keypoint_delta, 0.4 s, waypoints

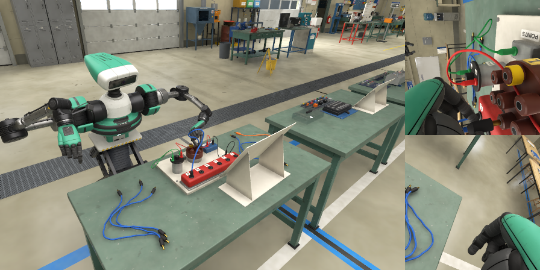R -471 592 851, 2 100 0, 52 -1 -86, 14, tips 15 26 124, 15 68 125, 7 43 74, -10 40 66, -22 39 60. L 6 770 1292, 29 64 -71, 91 4 40, 3, tips 15 -35 124, 16 -60 125, 7 -45 63, -10 -43 56, -22 -42 50. Base. Camera 917, 2 48 88, 100 -4 0

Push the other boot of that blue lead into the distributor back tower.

R500501500498499503502499496t500500500i499500500m500500500r500500500l500500500 L500504500496500498504500502t504479492i503520492m500500500r500500500l501500500 B500500500
